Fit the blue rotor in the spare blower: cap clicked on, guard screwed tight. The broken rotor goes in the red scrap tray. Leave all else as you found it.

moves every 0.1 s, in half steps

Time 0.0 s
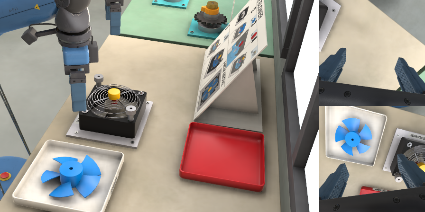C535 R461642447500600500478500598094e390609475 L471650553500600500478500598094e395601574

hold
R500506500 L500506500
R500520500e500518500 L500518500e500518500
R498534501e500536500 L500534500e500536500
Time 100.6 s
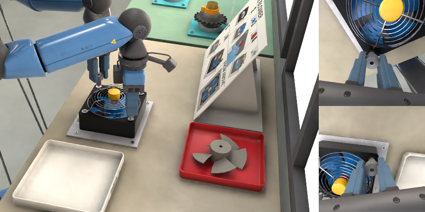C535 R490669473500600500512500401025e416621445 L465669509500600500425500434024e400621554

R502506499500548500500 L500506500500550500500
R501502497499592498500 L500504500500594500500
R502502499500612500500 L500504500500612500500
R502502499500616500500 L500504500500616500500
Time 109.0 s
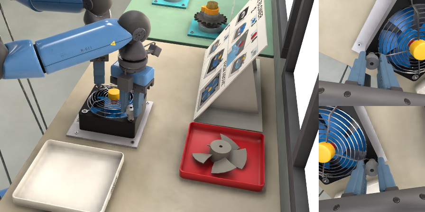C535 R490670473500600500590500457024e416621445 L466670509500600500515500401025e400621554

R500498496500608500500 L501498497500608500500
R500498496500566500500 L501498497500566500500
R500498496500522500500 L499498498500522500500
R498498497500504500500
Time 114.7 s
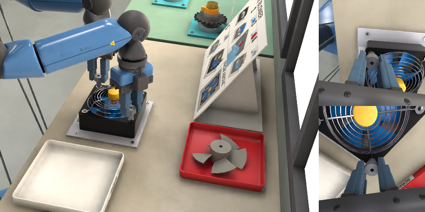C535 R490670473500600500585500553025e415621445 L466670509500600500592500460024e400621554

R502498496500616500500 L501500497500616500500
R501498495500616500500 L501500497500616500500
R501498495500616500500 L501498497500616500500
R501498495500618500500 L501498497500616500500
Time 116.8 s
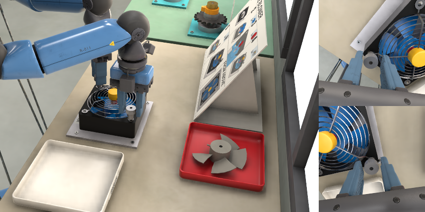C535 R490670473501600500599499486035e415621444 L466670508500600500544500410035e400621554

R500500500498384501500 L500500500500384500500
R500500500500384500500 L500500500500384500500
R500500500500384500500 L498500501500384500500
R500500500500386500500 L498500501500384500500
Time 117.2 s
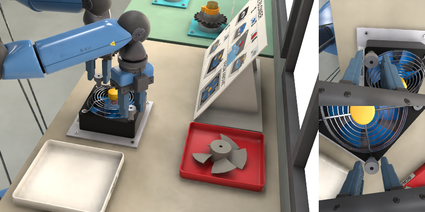C535 R490670473501600500573500568035e415621445 L466670509501600500598499479035e400621554

R500500500500386500500 L500500500500384500500
R499498498500384500500 L500500500500386500500
R500498500500384500500 L500500500500386500500
R500500500500384500500 L500500500498384501500
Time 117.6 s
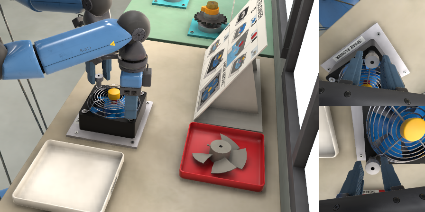C535 R490670473500600501492499600035e415621445 L466670509500600500578500563035e400621554

R500500500500384500500 L500498500498384501500
R498500501499384498500 L500498500500384500500
R500500500499384498500 L500500500500384500500
R500500500498384501500 L500500500500384500500
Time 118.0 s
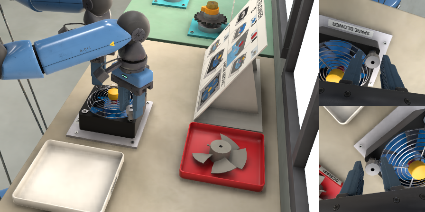C535 R490670473501600500424500565035e415621444 L466670509500600500510500599035e400621554

R500498500498386501500 L500500500500384500500
R500498500500384500500 L500500500500384500500
R500500500500384500500 L500500500500384500500
R500500500500384500500 L500500500499384498500
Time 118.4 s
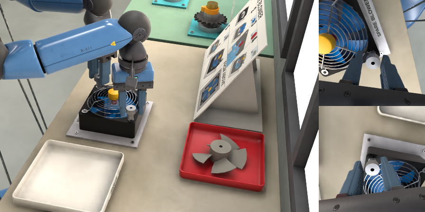C535 R490670473500600500405500470035e416621445 L466670509500600500421500562035e401621554

R500500500500384500500 L500500500499386498500
R497500499500412500465 L498500501500412500465
R498500501499458498500 L500500500500458500500
R500500500
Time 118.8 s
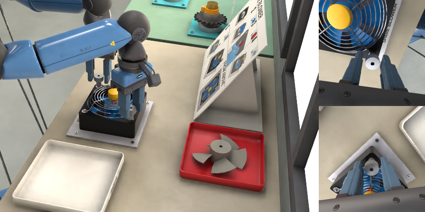C535 R490670473500600500432500427035e415621445 L466670509500600500401500515035e400621554

hold
hold
L502498499
R499498498501528502500 L502498499500526500500
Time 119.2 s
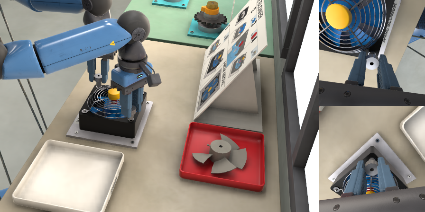C535 R490670473501600500430500429024e415621445 L465670509500600500402500518025e400621554

R499498498501576502500 L502498499500574500500
R499498498500606500500 L502498499500606500500
R499498498500614500500 L502498499500616500500
R500498500500616500500 L502498499500618500500
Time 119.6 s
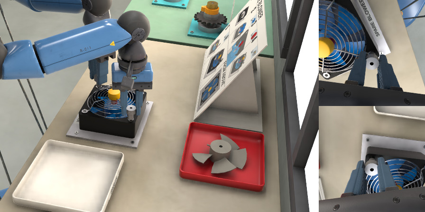C535 R490670473500600500400500500024e415621445 L465670509500600500443500582025e400621554

R500498500500618500500 L503498498500618500500
R502498499500616500500 L503498498500618500500
R502498499500616500500 L503498498500618500500
R502498499500616500500 L503498498500618500500
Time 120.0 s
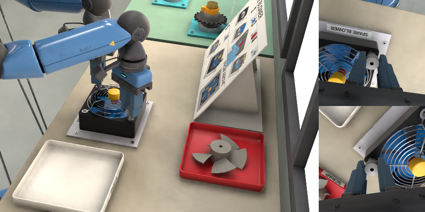C535 R490670473500600500430500571024e415621445 L465670509500600500518500598025e400621554

R502498499500616500500 L503498498500616500500
R502498499502616499500 L502498496500616500500
R502498499502616499500 L502498496500618500500
R503498498500616500500 L502498496500618500500
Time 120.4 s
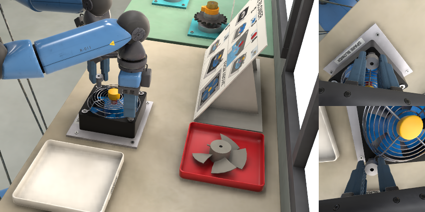C535 R490670473500600500523500597024e415621445 L465670509500600500593500537025e400621554

R502498496500616500500 L502498496500618500500
R502498496502616499500 L502498496500618500500
R502498496502616499500 L502498496500618500500
R502498496500616500500 L502498496500618500500
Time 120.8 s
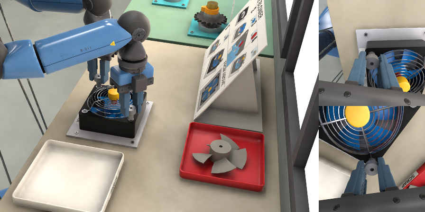C535 R490670473500600500590500543024e415621445 L466670509500600500587500451025e400621554

R502498496500616500500 L501498497500616500500
R502498496500616500500 L501496497500618500500
R501498495500616500500 L501496497500618500500
R500498496500616500500 L501496497500616500500
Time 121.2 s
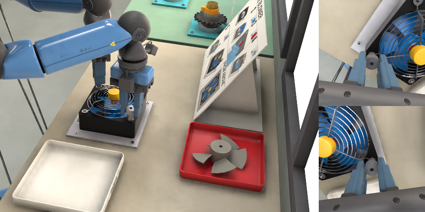C535 R490670473500600501590500457024e415621445 L466670509500600500515500401025e400621554

R500498496500616500500 L501496497500616500500
R500498496500590500500 L501496497500590500500
R500498496500542500500 L501496497500542500500
hold
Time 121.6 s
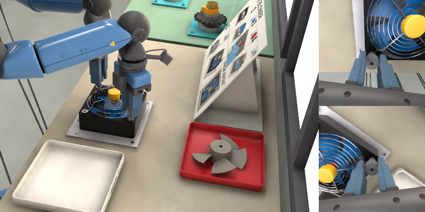C535 R490670473501600501557500418024e415621445 L466670509500600500464500407025e400621554

R500496496500502500500
hold
hold
R500496496498498501511 L499496498500500500510
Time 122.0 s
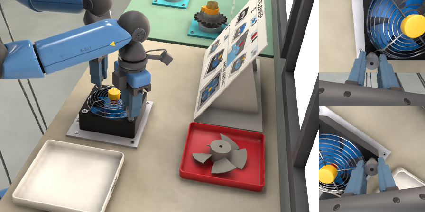C535 R490670473500600500556500417024e415621444 L466670509500600500464500407025e400621554

hold
hold
R499498498
hold
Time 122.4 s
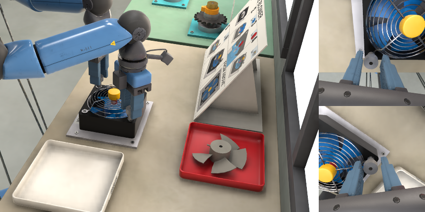C535 R490670472500600500557500418035e416621445 L466670508500600500464500407035e400621554

L500500500
R498500501500474500500 L501502502500472500500
R500500500500426500500 L499500503500424500500
R500500500500394500500 L498500501500394500500
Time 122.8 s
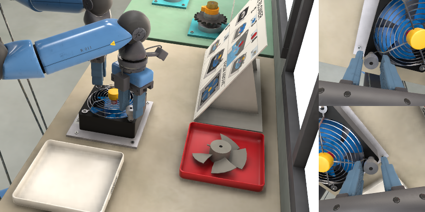C535 R490670473500600500583500444035e415621445 L466670509500600500501500400035e400621554

R500500500500386500500 L499500498500386500500
R500500500500386500500 L499500498500386500500
R500498500500386500500 L500498500500386500500
R500498500500384500500 L500498500500384500500
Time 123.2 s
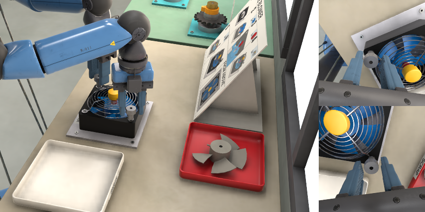C535 R490670473500600500598500518035e416621445 L466670508500600500571500429035e400621554

R500500500500384500500 L500500500500384500500
R500500500500384500500 L500500500500386500500
R498498501500386500500 L500498500500386500500
R498498501500386500500 L500498500500384500500
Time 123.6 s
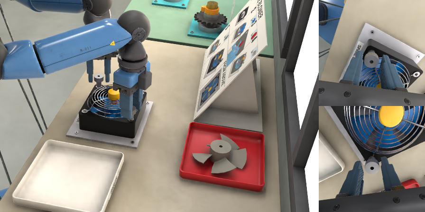C535 R490670473500600500537500593035e415621445 L466670508500600500598500522035e400621554

R500500500500384500500 L500500500500384500500
R500500500500384500500 L498500501500386500500
R500498500500386500500 L500498500500386500500
R500498500499386498500 L500498500500384500500
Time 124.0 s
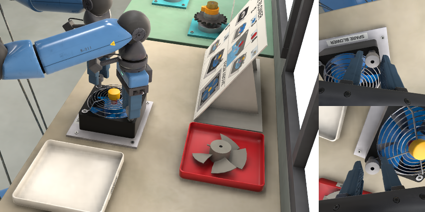C535 R490670473500600501451500587035e415621445 L466670508500600501544499590035e401621554

R500500500499384498500 L500500500499384498500
R499500498498384501500 L500500500499386498500
R500498500498386501500 L498500501498386501500
R500498500500386500500 L500500500498384501500
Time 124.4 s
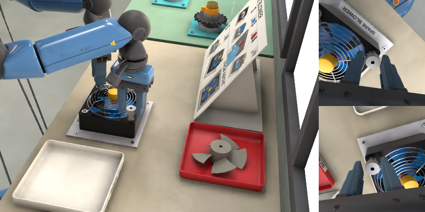C535 R490670473500600500401500517035e416621445 L466670509500600500458500591035e400621554

R500500500500384500500 L500500500500384500500
R500500500500384500500 L500498500500386500500
R500500500500384500500 L500498500500384500500
R500500500500386500500 L500498500500384500500
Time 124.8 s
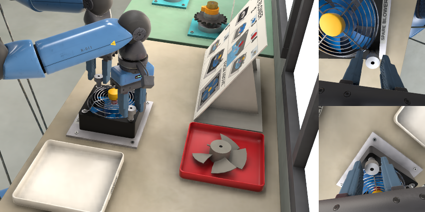C535 R490670473500600500425500434035e416621445 L466670509500600500403500524035e401621554

R500498500500386500500 L500500500500386500500
R500498500500384500500 L500500500499386498500
R500500500500384500500 L500500500499384498500
R498500501500412500465 L498500501500412500465
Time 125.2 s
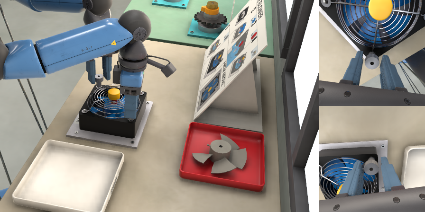C535 R490670473500600500502500400035e416621445 L466670509500600500419500442035e400621554

R498500501502460499500 L498498501500458500500
R499500498502490499500 L499498498
hold
L500500500
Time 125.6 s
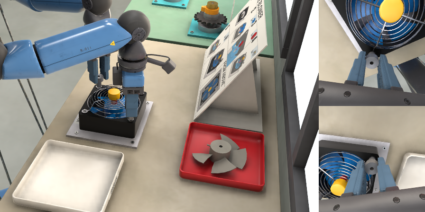C535 R490670473500600501512501401024e415621445 L466669509501600500425500434025e400621554

hold
R501498497
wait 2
R501498497498550501500 L500500500501548502500
R501498497498598501500 L500500500501596502500
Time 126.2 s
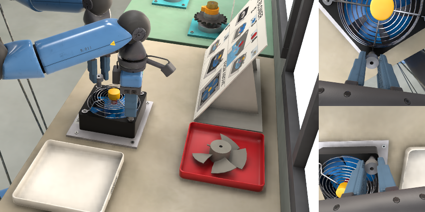C535 R490670473500600501486501401024e415621445 L466669509500600500410500456025e400621554

R501498497498612501500 L500500500500610500500
R501498497498612501500 L500500500500612500500
R501498497498614501500 L500500500500612500500
R501498497498614501500 L503500501500612500500
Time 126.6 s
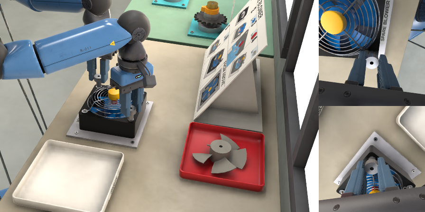C535 R490670473500600501416501446024e415621445 L465670509500600500408500539025e400621554

R501498497500614500500 L503500501500612500500
R501498497500614500500 L503500501500612500500
R501498497498614501500 L504500500500612500500
R501498497500614500500 L504500500502612499500
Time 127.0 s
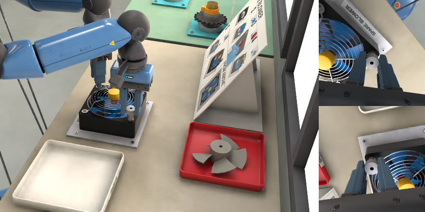C535 R490670473501600500404501529024e415621445 L465670509500600500470500595025e400621554

R501498497500614500500 L504500500502612499500
R501498497501614502500 L503500498500612500500
R501498497501614502500 L505500497500612500500
R501498497500614500500 L505500497500612500500
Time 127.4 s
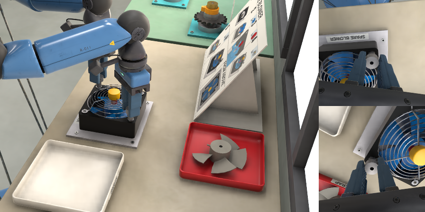C535 R490670473501600500460500591024e415621445 L465670509499600500553500585025e400621554

R501498497500614500500 L505500497499610498500
R501498497501614502500 L504500495499612498500
R501498497500612500500 L504500495499612498500
R501498497500614500500 L504500495499612498500
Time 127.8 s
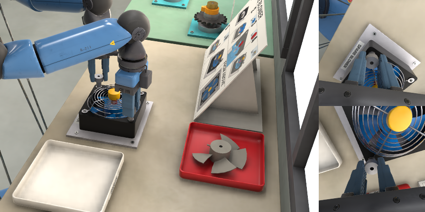C535 R490670473500600500543500590024e415621445 L465670509500600501599500515025e400621554

R501498497500614500500 L501500495499612498500
R501498497500612500500 L501500495499612498500
R501498497500612500500 L501498495500612500500
R501498497500614500500 L501498495498612501500
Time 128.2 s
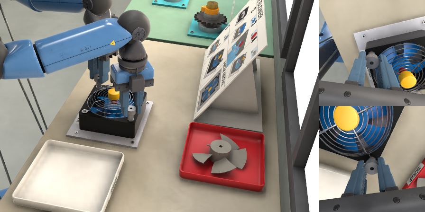C535 R490670473500600500593500536024e415621445 L466670509500600501582500443025e400621554

R501498497500614500500 L500498496498612501500
R501498497500614500500 L500498496500614500500
R501498497500614500500 L501498497500614500500
R501498497500606500500 L501498497500606500500
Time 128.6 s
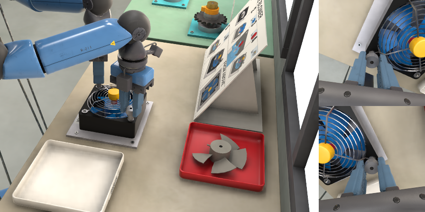C535 R490670473500600500583500444025e416621445 L466670509500600500501500400024e400621554

R501498497500568500500 L501498497499566498500
R502498499
L501500497500506500500
hold
